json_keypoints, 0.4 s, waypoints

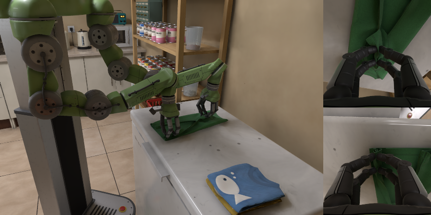R 440 74 23, 9 -10 -99, -66 74 -14, 0, tips 19 -10 144, 18 6 143, -18 8 143, -18 -8 143. L 577 287 40, -13 6 -99, -90 42 14, 0, tips 18 9 144, 18 -7 143, -18 -8 144, -18 7 143. Base. Camera 631 -796 560, -23 88 -42, 96 26 1
{"right": {"points": [429.1, 86.5, 141.8, 447.1, 66.9, 24.4, 433.9, 81.7, 21.6], "thumb": [18.8, -9.7, 144.3], "index": [18.4, 6.0, 142.8], "middle": [-18.4, 7.6, 143.3], "ring": [-18.4, -7.7, 143.5]}, "left": {"points": [592.6, 280.1, 158.7, 568.3, 291.2, 41.3, 586.2, 282.8, 38.5], "thumb": [18.4, 8.8, 143.9], "index": [18.4, -6.6, 142.8], "middle": [-18.4, -8.3, 143.9], "ring": [-18.4, 6.9, 143.4]}, "base": [0.0, 0.0, 0.000]}

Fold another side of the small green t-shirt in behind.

{"right": {"points": [429.1, 86.4, 143.0, 447.1, 66.8, 25.6, 434.0, 81.6, 22.8], "thumb": [18.8, 11.1, 132.9], "index": [18.4, -21.8, 125.8], "middle": [-18.4, -20.7, 126.0], "ring": [-18.4, 21.4, 126.1]}, "left": {"points": [601.9, 260.7, 188.3, 590.5, 269.5, 68.7, 605.6, 256.4, 68.0], "thumb": [18.7, -11.6, 132.5], "index": [18.4, 20.7, 126.3], "middle": [-18.4, 21.4, 125.6], "ring": [-18.4, -21.3, 125.9]}}
